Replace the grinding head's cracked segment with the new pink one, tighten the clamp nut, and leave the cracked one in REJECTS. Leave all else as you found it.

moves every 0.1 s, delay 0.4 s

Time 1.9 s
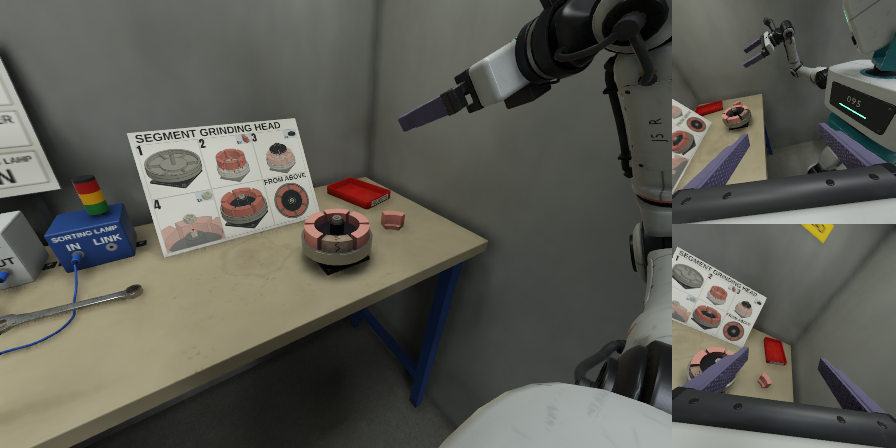C530 R543514376473538588582461542128e606548317 L433528278584542535540497408128e384546196 E458530

hold
E510504
E535514
E568528
E597540
E612546
E608544
E586535
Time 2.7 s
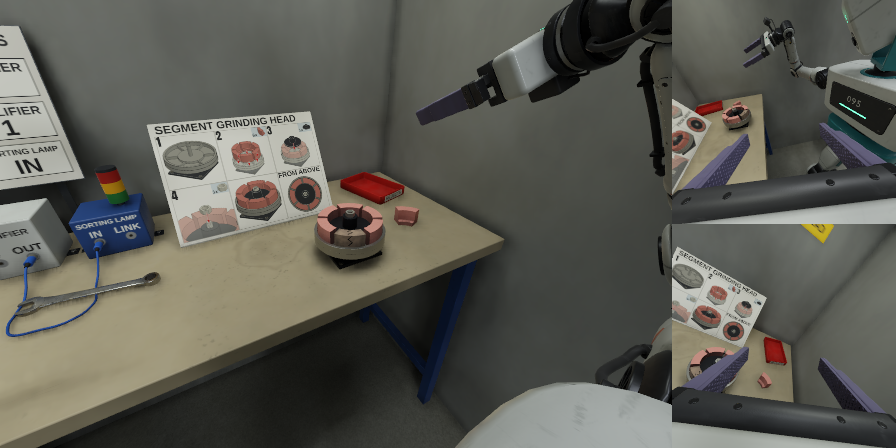C532 R555513372480538590585461535128e613547308 L438527284586542528532497405128e382545206 E463532

E552521
hold
hold
hold
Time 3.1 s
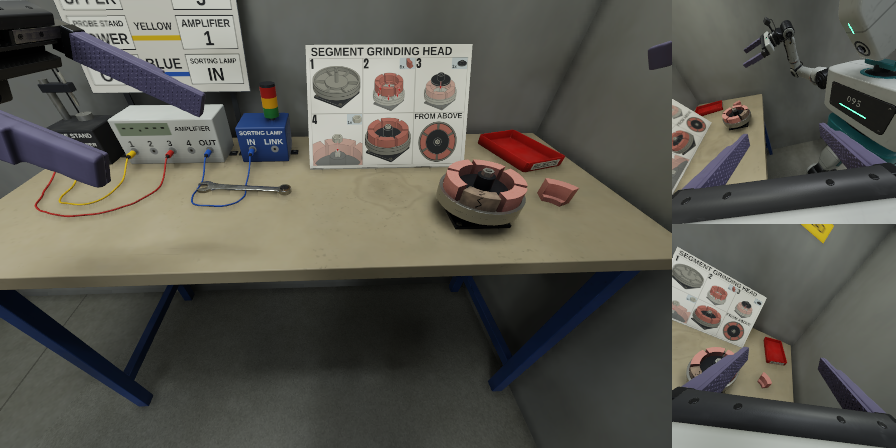C543 R614509334523538590592461493128e638543251 L470523308590542486486497401128e385541264 E489543

hold
hold
hold
B501500499
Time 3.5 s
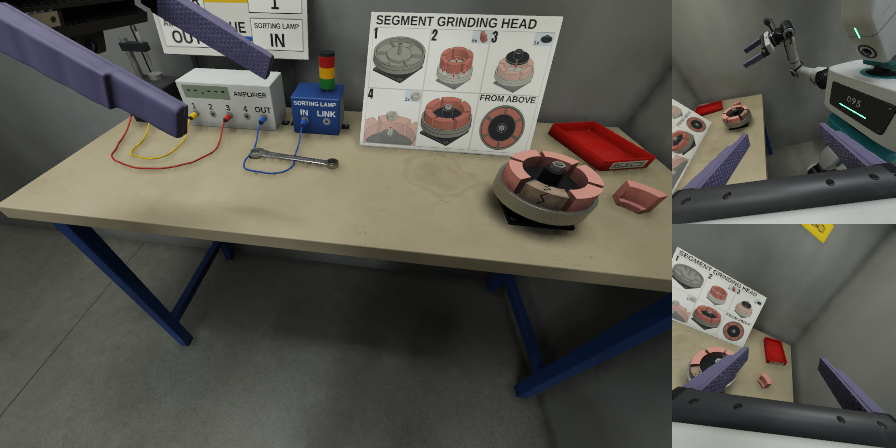C546 R627508320534538586590461482128e639542234 L480522312587542475474497404128e390540279 E497546

B508500493
B519500483
B532499471
R501501502 L501501502 B544498461
R501501501 B553498453
R501501500 B558498448
B561497445
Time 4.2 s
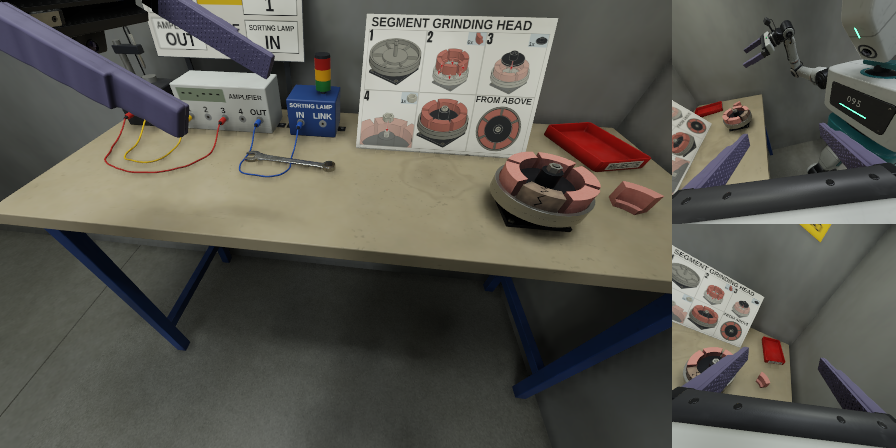C545 R627507320534538586590461482128e639542235 L480522312587542475474497404128e390540279 E497546

L501500500 B561496445
B558497447
B553498452
B545498459
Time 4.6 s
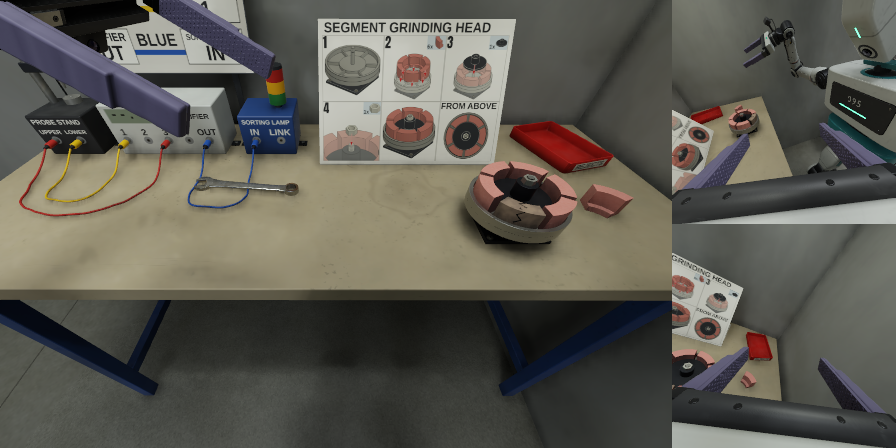C546 R627508319534538586590461482128e639543234 L480522312587542475474497404128e390540279 E497546

R500500500 B535498468
L500499499 B523499479
B510500491
R498498499 L498499498
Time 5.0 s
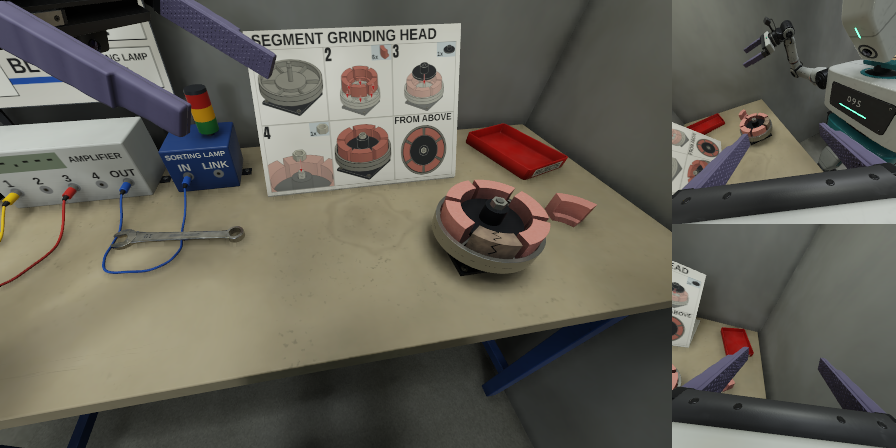C546 R627508319534538586590461482128e639543234 L480522312587542475474497404128e390540279 E497546

hold
R500500500
hold
hold
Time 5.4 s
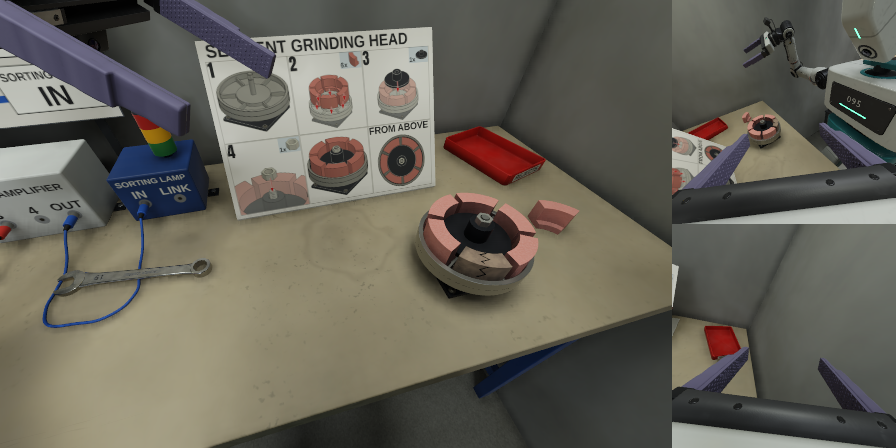C546 R627508320534538586590461482128e639543234 L480522312587542475473497404128e390540279 E497546

hold
R488509500496502505460
R476518500492504511460
R470522500490505513460
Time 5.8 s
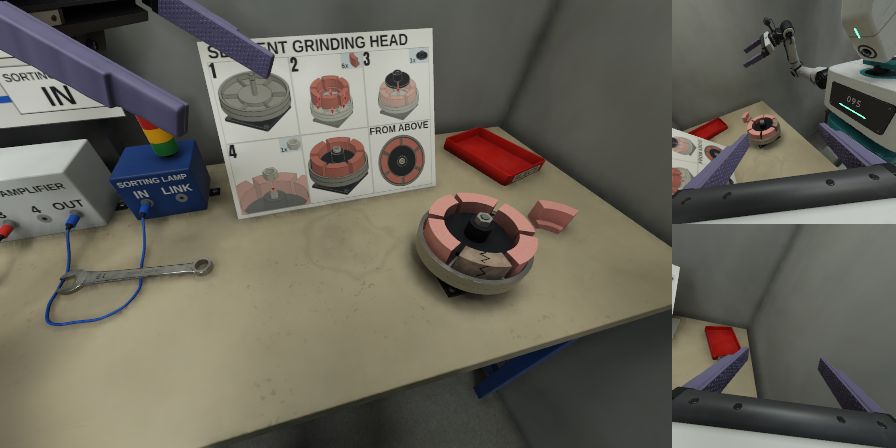C546 R627508320534538586590461482128e639542234 L480522312587542475474497404128e390540279 E497546

R469524500490505514500
R469524500489505514460
R469524500489506514460
R468524500489507513463
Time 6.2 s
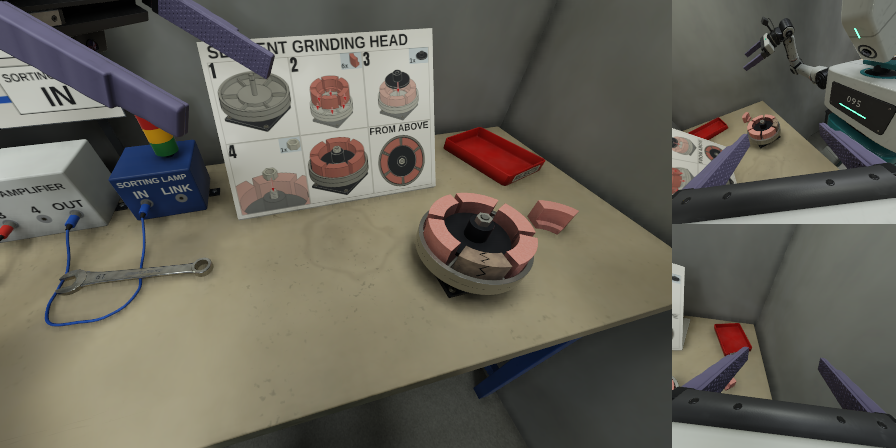C546 R620513320533548581593469481126e640537235 L480522312587542475474497404128e390540279 E497546

R468524500489507513500
R468524500489507513500
R469524500489508512500e489475515
R469523501489509512500e488477518
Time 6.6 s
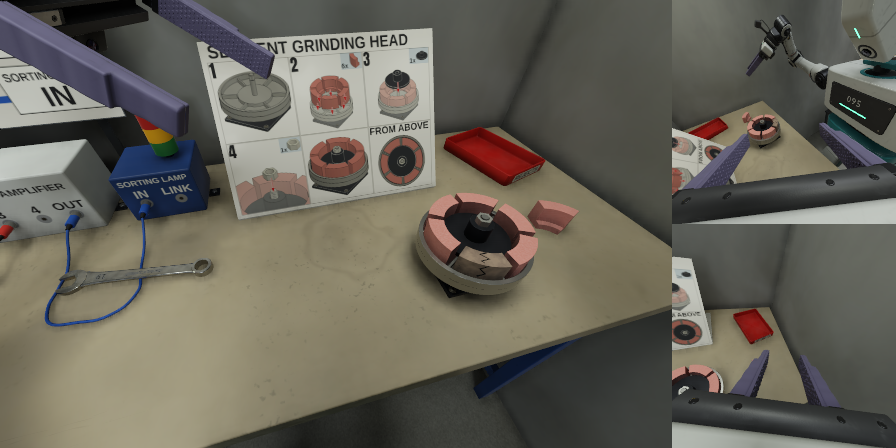C546 R606524320528567569596486475044e638523238 L480522312587542475474497404128e390540279 E497546

R468524501488509512500
R468524500488509511500
R469524500488509510500
R469523500488509510500
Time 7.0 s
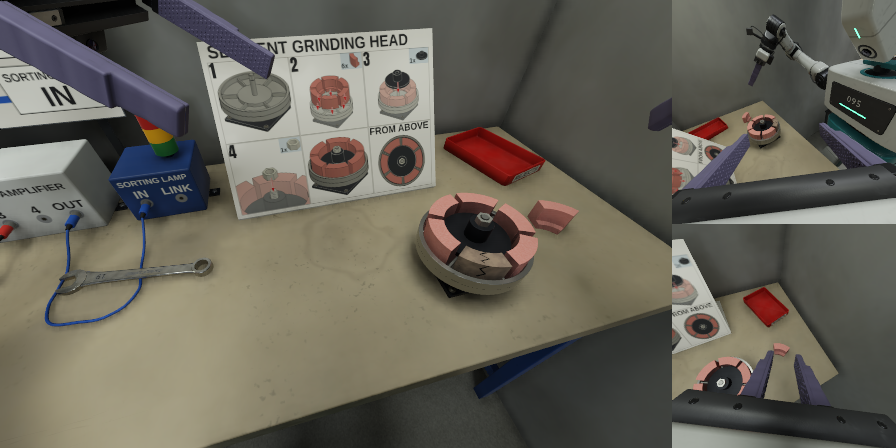C546 R592534320522582553593498464039e634511243 L480522312587542475474497404128e390540279 E497546

R468524500488509509500
R468524500488510508500e482491525
R469523501488510508500
R470522501488510508500
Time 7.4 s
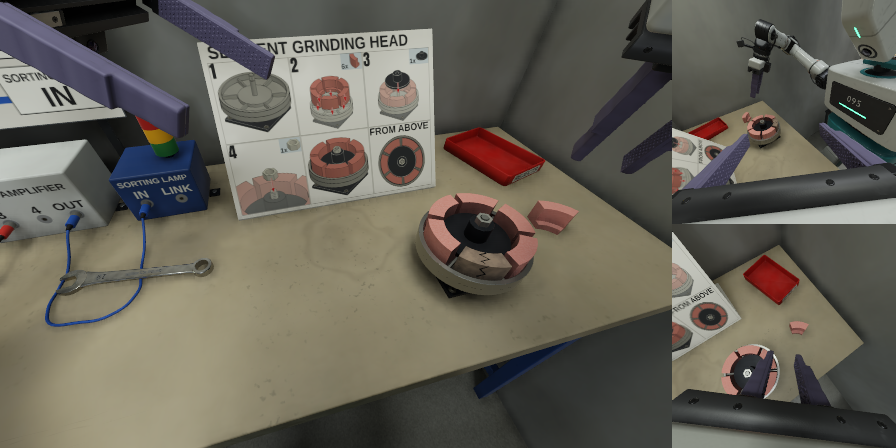C546 R578545320514593534587505451039e627501252 L480522312587542475474497404128e390540279 E497546

R472521500488509507500
R478517500491507505500
R485512500494505503500
R492506500497503502500
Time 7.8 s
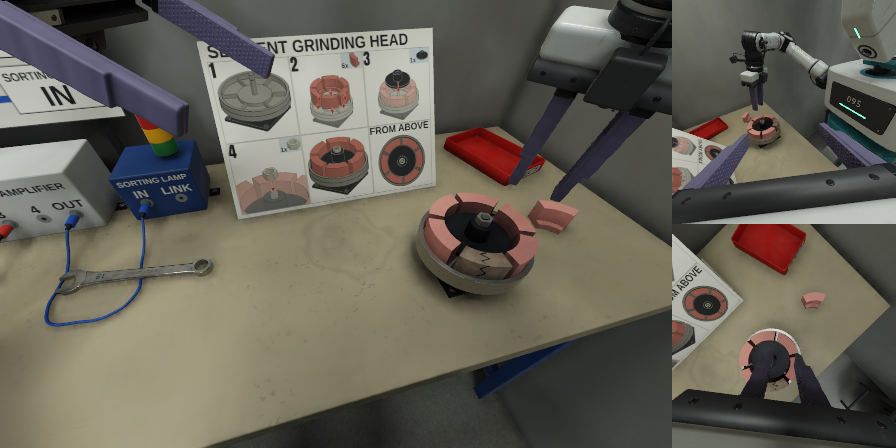C546 R565554320507598516579504438039e619496263 L480522312587542475474497404128e390540279 E497546

hold
R500500500
hold
R500501500
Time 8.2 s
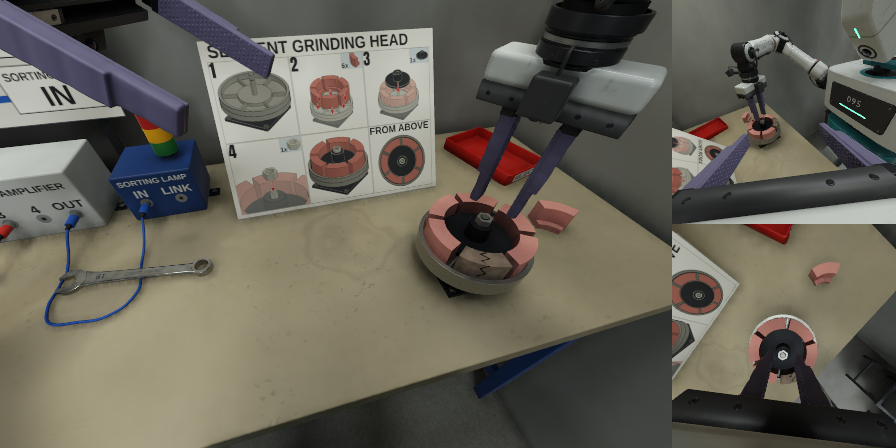C546 R555562320501600500570499429039e612494271 L480522312587542475474497404128e390540279 E497546

R500509500
R500517500e503508504
R500517500
R500513500
hold
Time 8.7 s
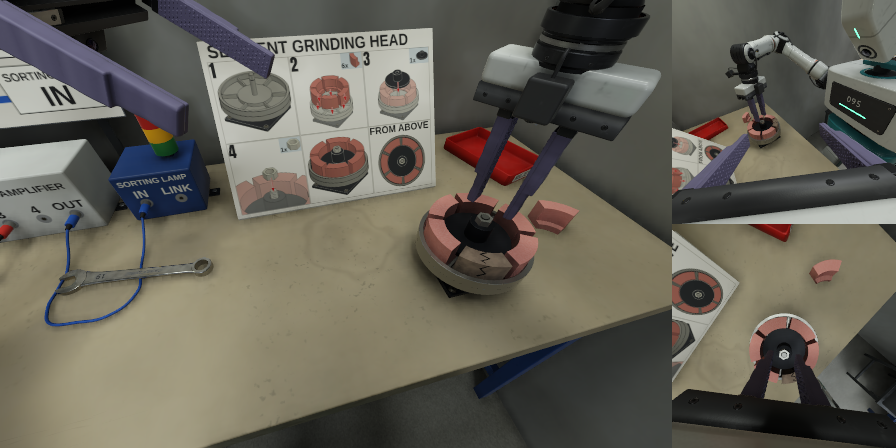C546 R555563320500600500570500429039e612494271 L480522312587542475474497404128e390540279 E497546

R500502500
hold
R500500500500500500462
hold
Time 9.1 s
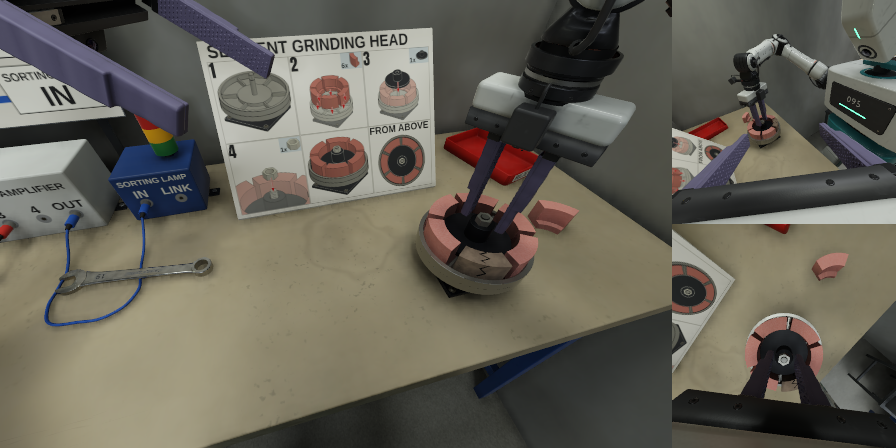C546 R555570320500600500570500429039e613497273 L480522312587542475474497404128e390540279 E497546

hold
hold
hold
hold
R500500500500488500500
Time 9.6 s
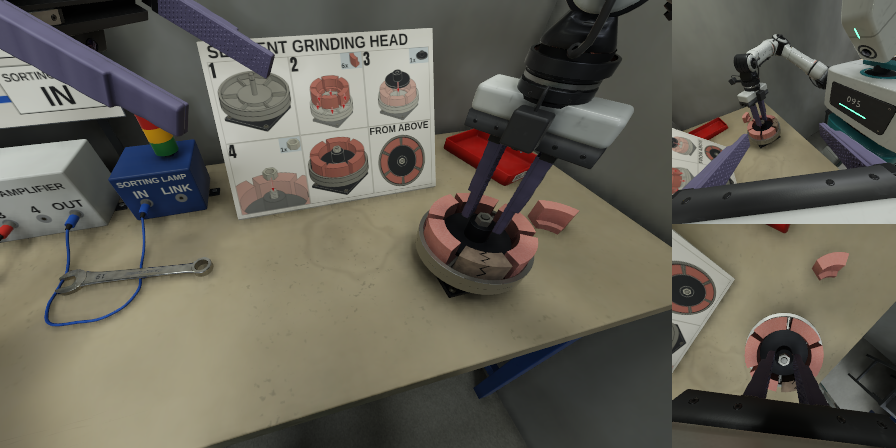C546 R555570320500600500570500429024e613497273 L480522312587542475474497404128e390540279 E497546

R500500500500466500500
R500500500500451500500e504510504
R500500500500447500500
R500500500500459500500
R500500500500481500500
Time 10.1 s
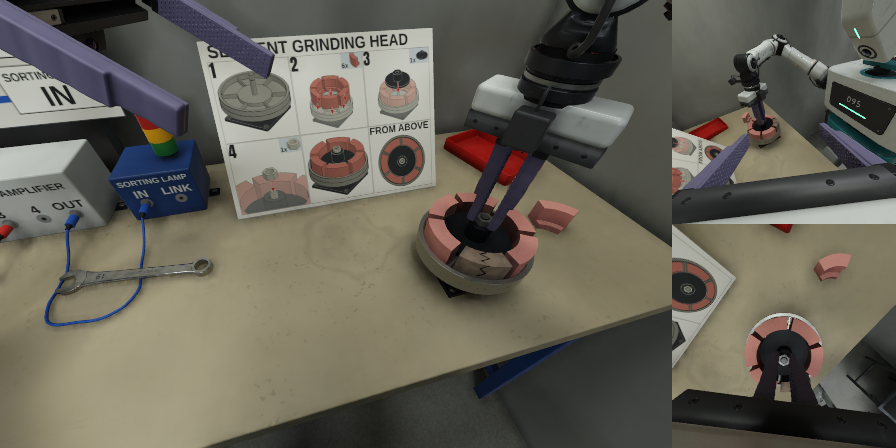C546 R555570320500600500575500434018e613497273 L480522312587542475474497404128e390540279 E497546

hold
hold
R500500500500500500510
R500500500500500500509
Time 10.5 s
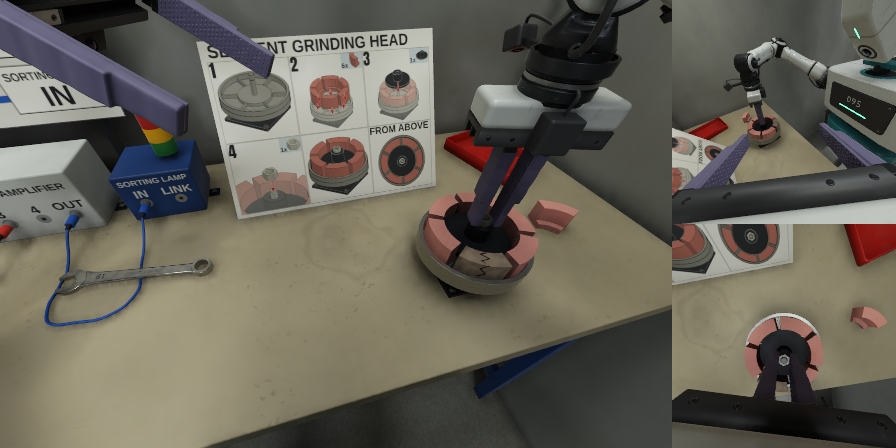C546 R555570320500600500600500499018e614501274 L480522312587542475474497404128e390540279 E497546

hold
hold
hold
hold
R500500498500501500500
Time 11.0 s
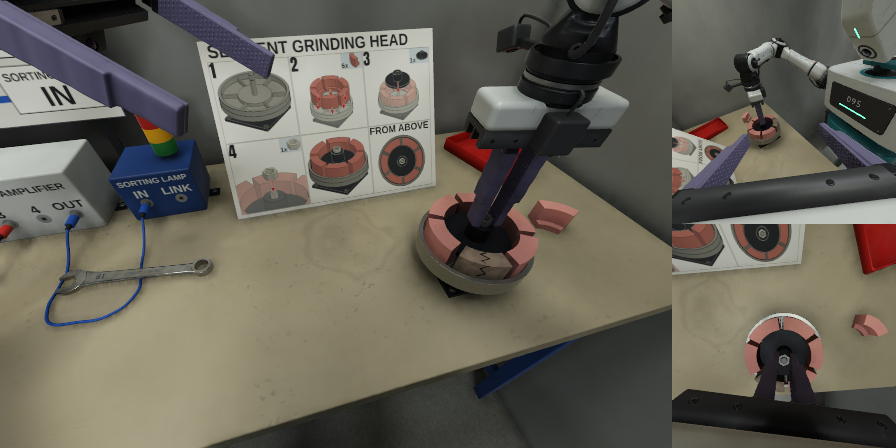C546 R555570320500600500600500503020e614501274 L480522312587542475474497404128e390540279 E497546

R498500487500507500500e505502496
R497500478500513500500
R499500484500510500500
R500500494
hold
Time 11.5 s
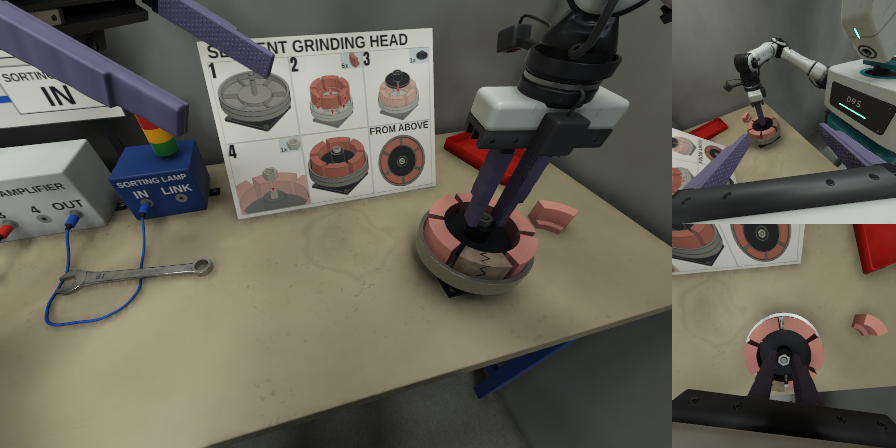C546 R555570320500600500600500502027e614501274 L480522312587542475474497404128e390540279 E497546

R500500500500500500473
hold
hold
hold
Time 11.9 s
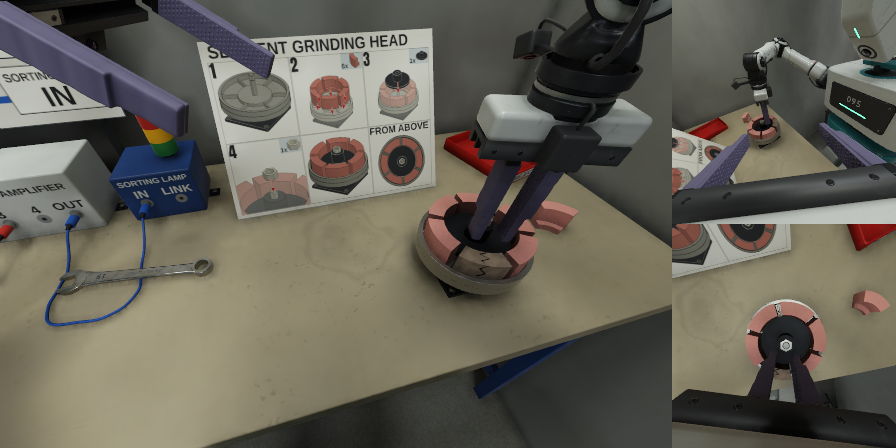C546 R554570313500600500599500489027e616501271 L480522312587542475474497404128e390540279 E497546

hold
hold
R501500501500502500500
R506500503500508500500
R512500506500513500500
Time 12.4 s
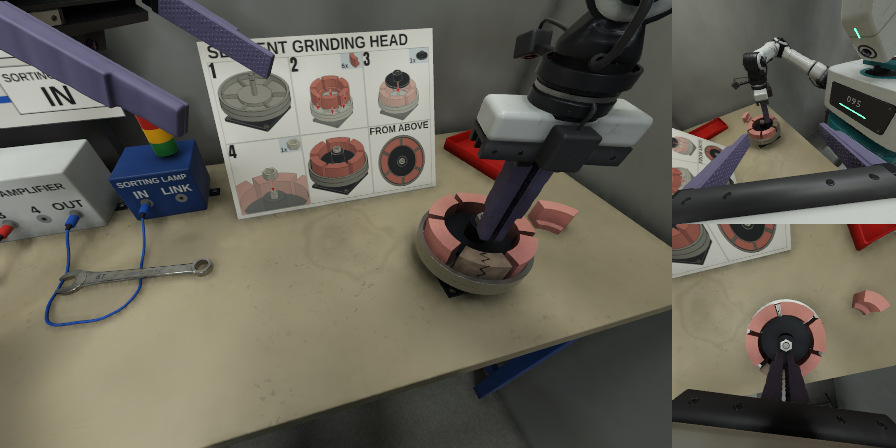C546 R554570313500600500599500489006e616501271 L480522312587542475474497404128e390540279 E497546

R512500511500510500500
R510500518500504500500
R506500524
R500500523
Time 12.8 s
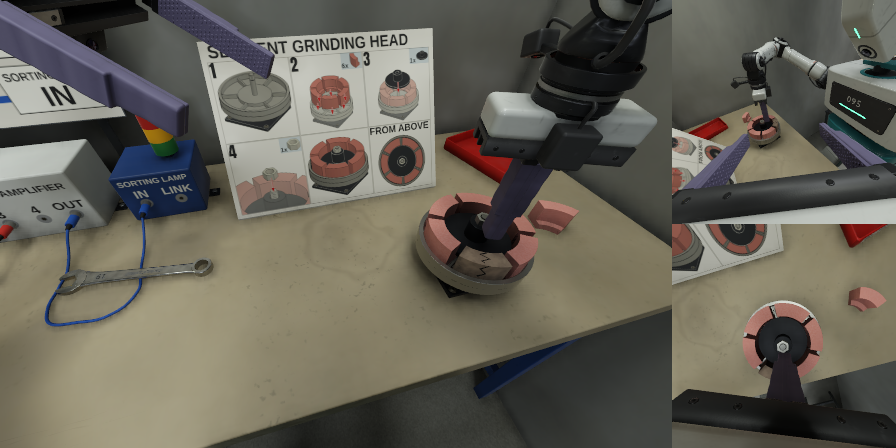C546 R556570314500600500598500481000e617501271 L480522312587542475474497404128e390540279 E497546

R492500517
R483500512e489499512
R479500505
R481500500
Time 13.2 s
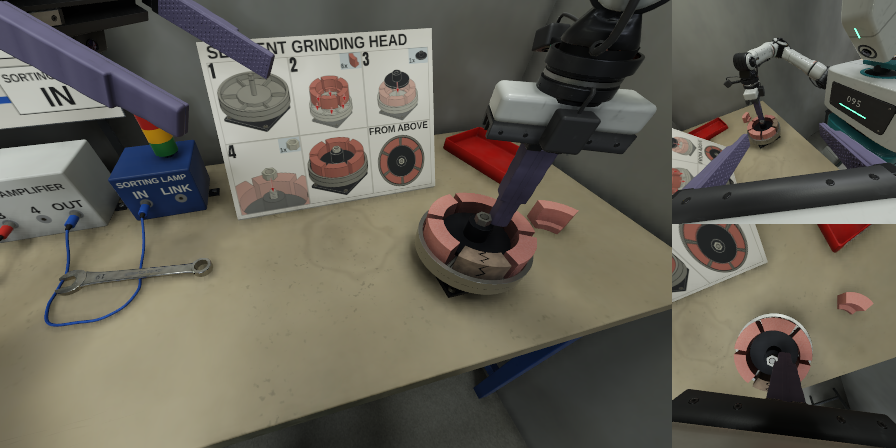C546 R560570321501600499597499475000e616501272 L480522312587542475474497404128e390540279 E497546

R486500492
R489500482
R494500475
R499500477
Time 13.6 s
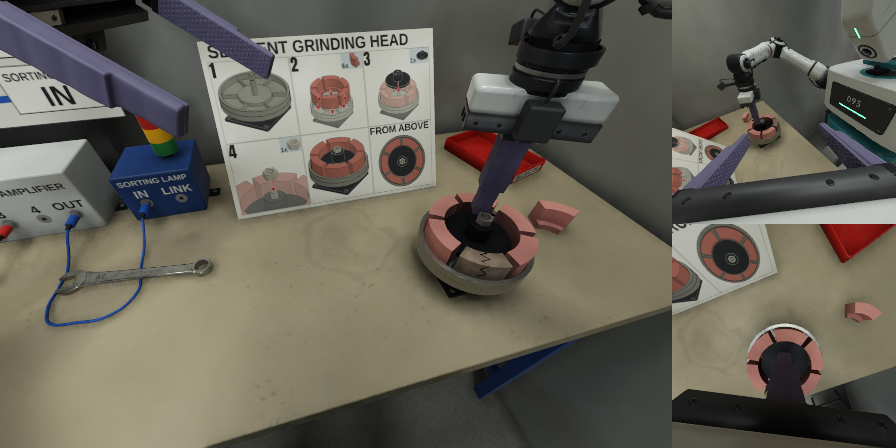C546 R554569326501600500597499475000e611500276 L480522312587542475474497404128e390540279 E497546

R508500483
R517500488
R523500495e514508490
R520500500e512509492
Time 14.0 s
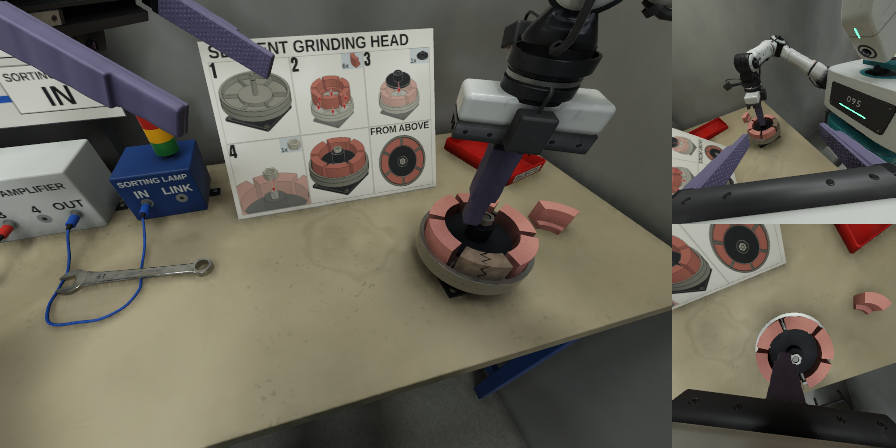C546 R549569319500600501597501475000e611498276 L480522312587542475474497404128e390540279 E497546

R515500509
R511500518
R506500524
R501500523
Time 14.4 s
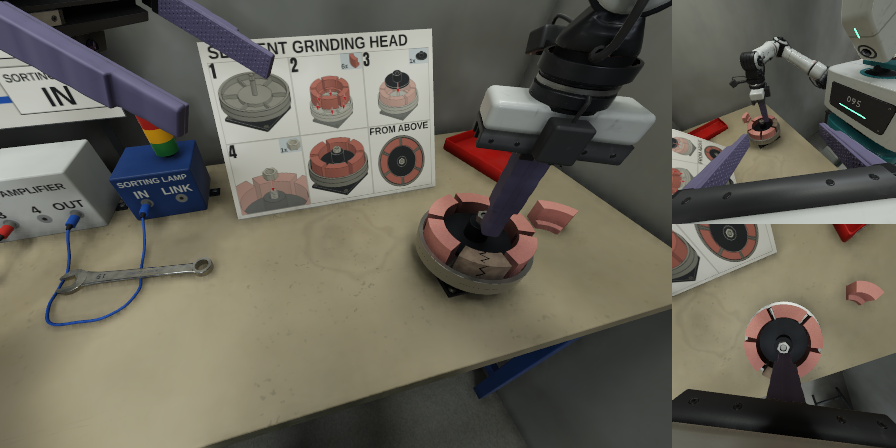C545 R555569315499600500597501475000e616500271 L480522312587542475474497404128e390540279 E497546

R493500517
R483500512
R479500505
R481500500
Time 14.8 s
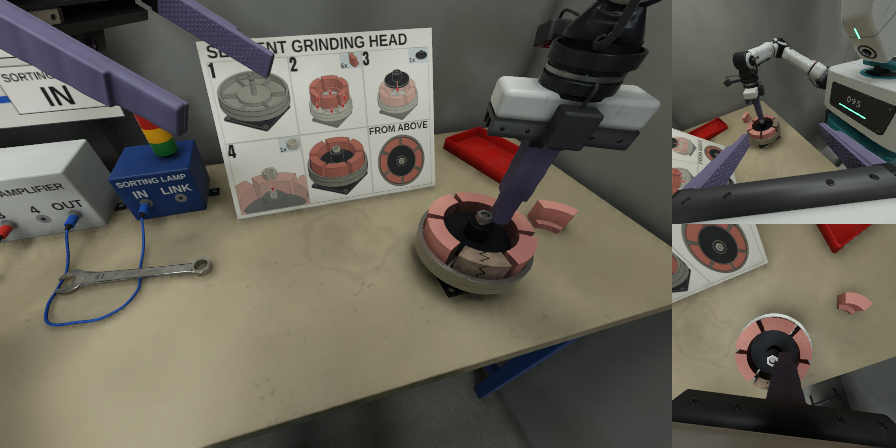C546 R560569321501600499597499475000e616501272 L480522312587542475474497404128e390540279 E497546

R485500492e496499504
R488500482e502500499
R494500476e506499494
R499500478e507500492
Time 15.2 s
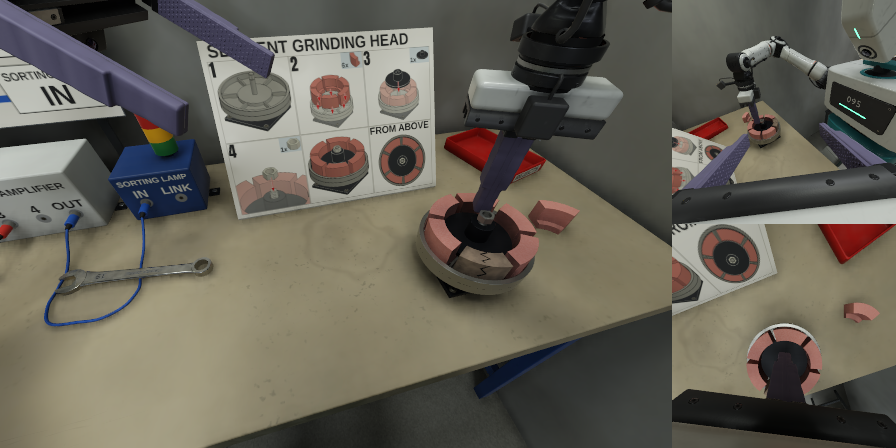C546 R554568326501600500597499475000e611499276 L480522312587542475474497404128e390540279 E497546

R507500483
R517500487
R522500494
R520500500
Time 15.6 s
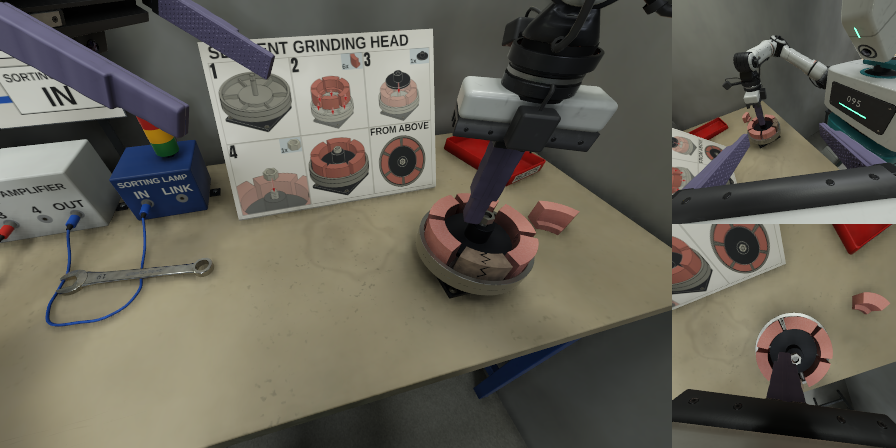C546 R549568320500600501597501475000e611498276 L480522312587542475474497404128e390540279 E497546

R516500509
R511499516500501499500
R507496514501508500500
R501493504501515500530e501498498
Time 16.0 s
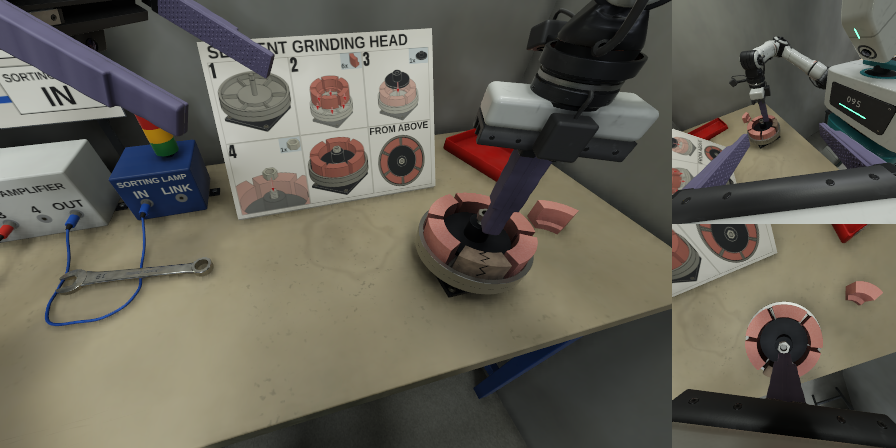C545 R555568315499600500597501475000e616500271 L480522312587542475474497404128e390540279 E497546

R496490500501518500500e498495499
R491492502501518500500e493492502
R489497505500518500500e490492505
R489501506500517500500e490494507
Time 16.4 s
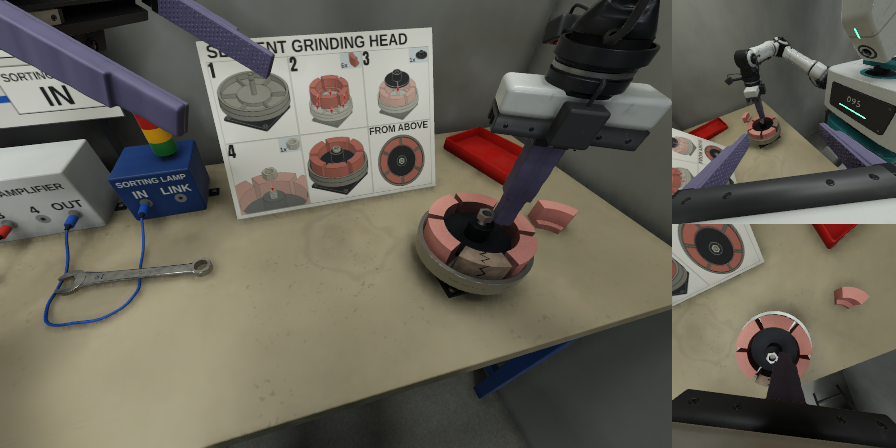C546 R559567318500600499594500467000e617500270 L480522312587542475474497404128e390540279 E497546

R493502503500510500500
hold
R500500500500500500500
hold
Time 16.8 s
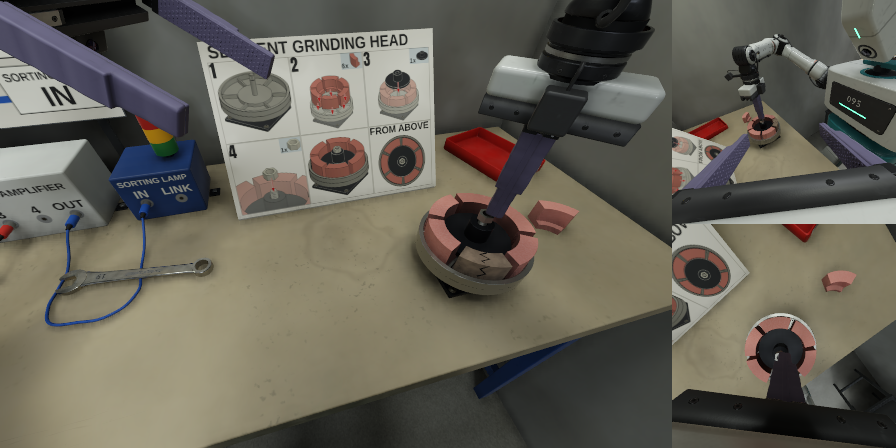C546 R556565320500600500582500442000e614497271 L480522312587542475474497404128e390540279 E497546

hold
hold
R501500500500492500500
R500501500500486500500
R500506500500490500500
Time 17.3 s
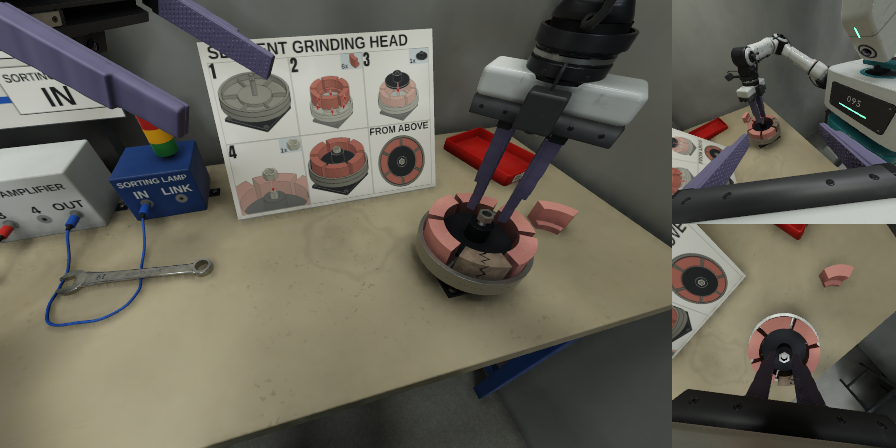C546 R555565320500600500578500438030e612497272 L480522312587542475474497404128e390540279 E497546

R500510500500496500500
R500508500
hold
hold
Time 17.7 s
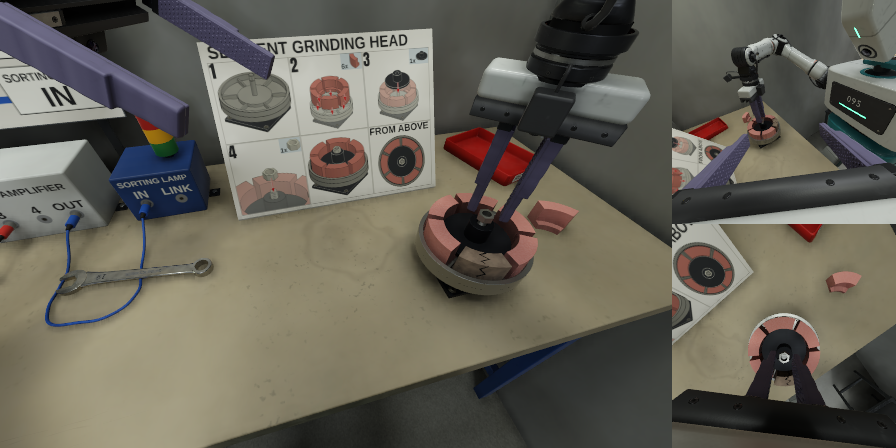C546 R555565320500600500585500447030e613497273 L480522312587542475474497404128e390540279 E497546

R500499500500500500470
hold
R500500500
hold
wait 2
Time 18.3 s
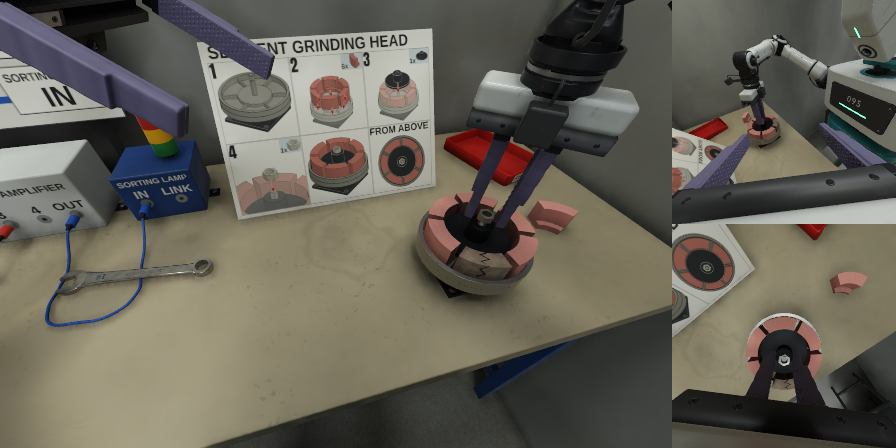C546 R555568320500600500586500450030e613498273 L480522312587542475474497404128e390540279 E497546

R500500500500497500500
R500500500500478500500
R500500500500459500500e504509503
R500500500500451500500
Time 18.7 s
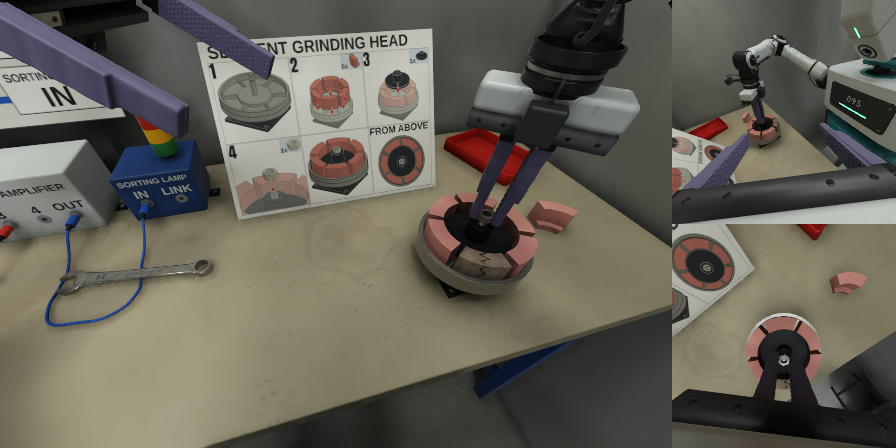C546 R555568320500600500586500450018e613498273 L480522312587542475474497404128e390540279 E497546

R500500500500449500500e503510504
R500499500500448500500
R500499500500449501500
R500499500500449501500e500499499
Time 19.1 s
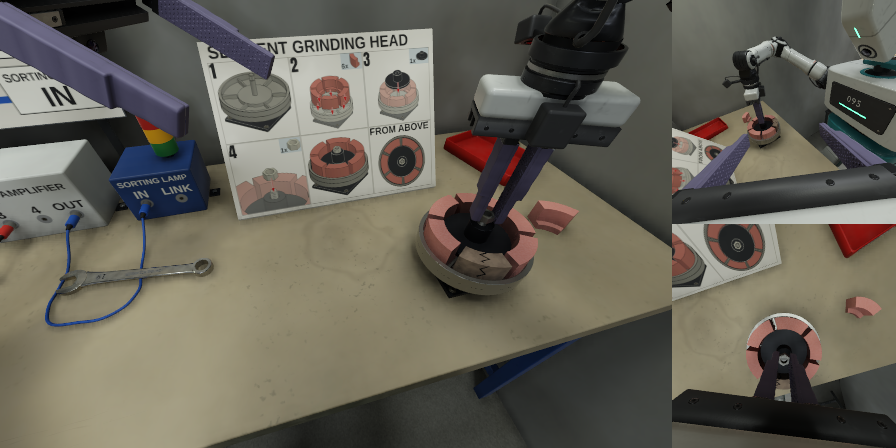C546 R555568320500600500598500480018e614500274 L480522312587542475474497404128e390540279 E497546

R500499500500449500500
R500499500500449500500e499498499
R500499500500448500500
R500499500500448500500
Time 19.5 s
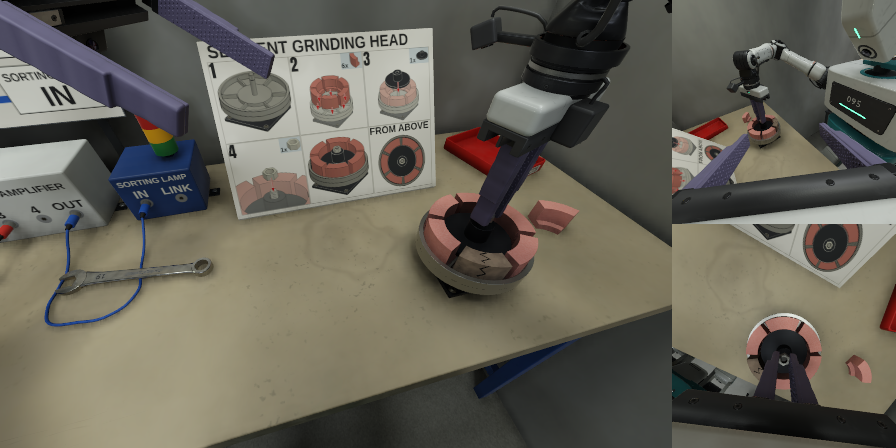C546 R555568320500600500577500563018e615503275 L480522312587542475474497404128e390540279 E497546

R500498500500449500500e500499500
R500498500500449500500
R500498501500449500500
R500498501500449500500e499498500
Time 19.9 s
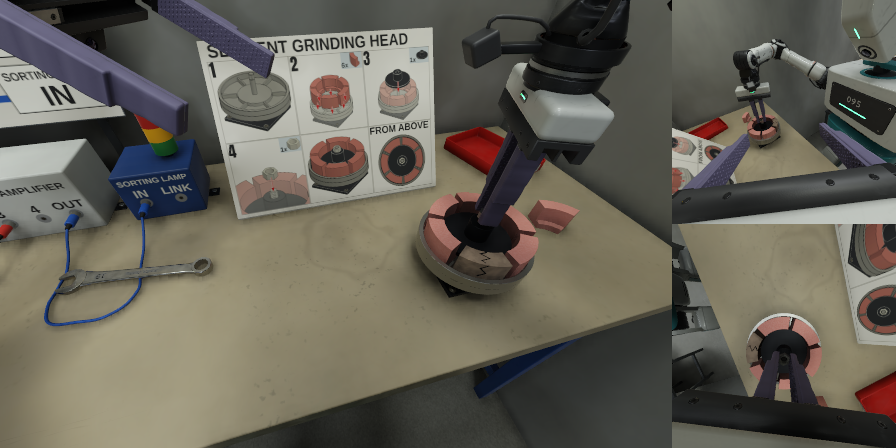C546 R555567320500600500509500600018e614502274 L480522312587542475474497404128e390540279 E497546

R500498501500452500500
R500498501500470500500
hold
hold
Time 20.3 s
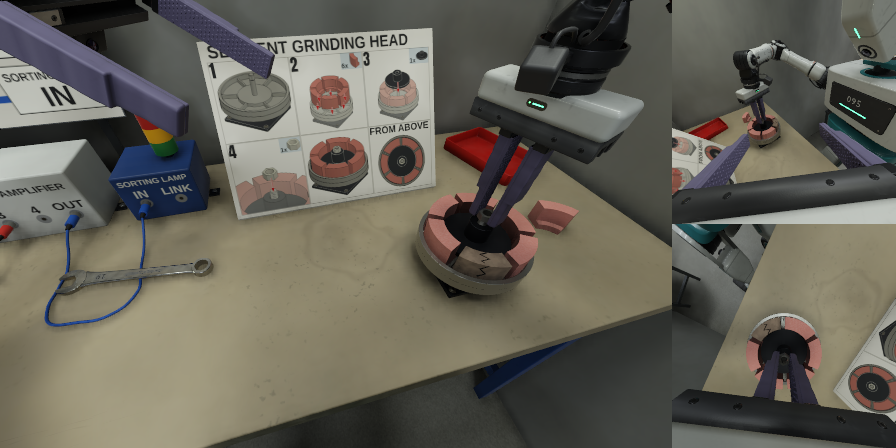C546 R555568320500600500436500577018e615503275 L480522312587542475474497404128e390540279 E497546

R500500499
hold
hold
hold
